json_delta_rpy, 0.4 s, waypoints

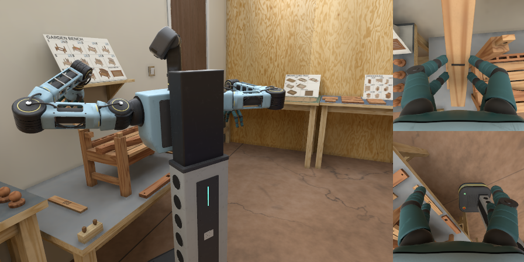R 216 -470 292, 0 0 -100, -100 0 0, 112, tips 19 -66 131, 19 66 131, -19 66 131, -19 -66 131. L 418 358 450, 57 25 -78, 38 -92 -2, 34, tips 18 24 130, 19 -26 131, -19 -26 131, -19 24 131. Base. Camera -848 511 648, 80 -54 -27, -57 -82 -3

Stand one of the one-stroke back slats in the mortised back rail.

{"right": {"position": {"x": -1.6, "y": 1.1, "z": 0.0}, "rotation": {"roll": -0.2, "pitch": 0.2, "yaw": -0.1}, "thumb": {"thumb_x": 0.0, "thumb_y": 0.1, "thumb_z": 0.0}, "index": {"index_x": 0.0, "index_y": -0.1, "index_z": 0.0}, "middle": {"middle_x": 0.0, "middle_y": -0.1, "middle_z": 0.0}, "ring": {"ring_x": 0.0, "ring_y": 0.2, "ring_z": 0.1}}, "left": {"position": {"x": -1.6, "y": 1.1, "z": 0.0}, "rotation": {"roll": 0.0, "pitch": 0.1, "yaw": 0.0}, "grip": 0.17, "thumb": {"thumb_x": 0.0, "thumb_y": -20.4, "thumb_z": -7.2}, "index": {"index_x": 0.0, "index_y": 31.4, "index_z": -13.5}, "middle": {"middle_x": 0.0, "middle_y": 30.6, "middle_z": -12.5}, "ring": {"ring_x": 0.0, "ring_y": -30.3, "ring_z": -13.2}}, "base": {"forward": -51.2, "left": 4.4, "turn_left": -4.4}}
